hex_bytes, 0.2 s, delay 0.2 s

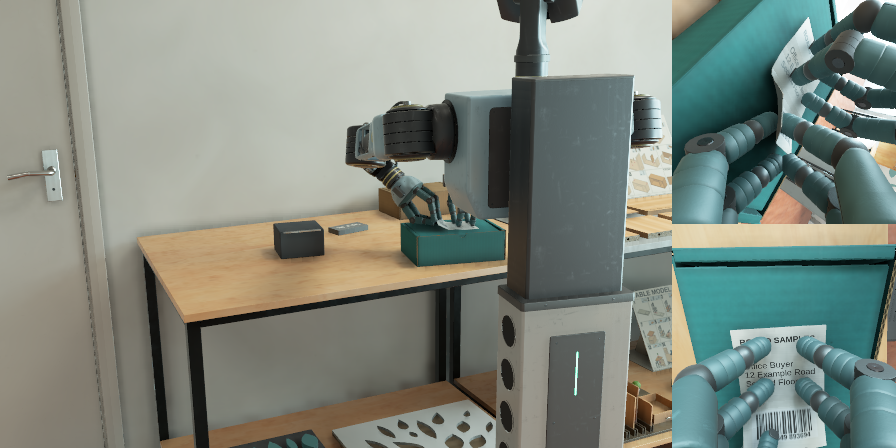R 320 450 1910, 2 100 1, 17 1 -98, 18, tips 19 -17 131, 19 17 131, -19 17 131, -19 -16 130. L 243 440 1898, 68 64 -36, 58 -76 -29, 0, tips 19 2 130, 19 -11 132, -19 -7 130, -19 4 131. Base. Camera 545, -1 23 97, 100 3 0

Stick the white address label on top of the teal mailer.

800800800800800800D6B8008008008008008008008008008008008008008008007FD8047F5FF57FF7DC7F780084C7CD8008387E38007C27DC800800800
